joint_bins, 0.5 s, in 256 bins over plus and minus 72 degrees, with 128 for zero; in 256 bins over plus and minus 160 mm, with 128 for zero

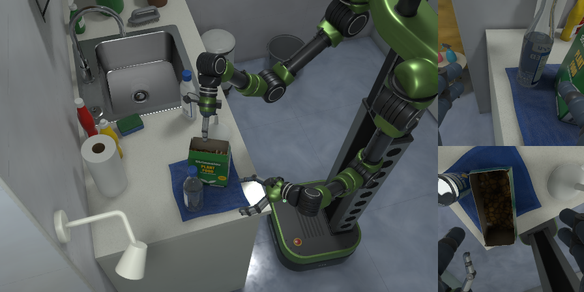R joints -19 51 88 32 -108 146, 647 30 1328, 1 0 -100, -33 -94 0, 105, tips 0 -62 146, 12 61 147, -12 61 147. L joints 27 -6 123 71 -87 43, 564 265 1199, 93 -15 -34, -16 -99 0, 107, tips 0 63 146, 12 -61 147, -12 -61 147. Torso joints 789. Camera 793 910 2462, -12 -56 -82, -98 19 1

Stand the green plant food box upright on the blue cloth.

128 128 128 128 128 128 214 128 128 128 128 128 128 128 128 128 128 128 128 128 128 128 216 128 128 128 128 128 128 128 128 128 128
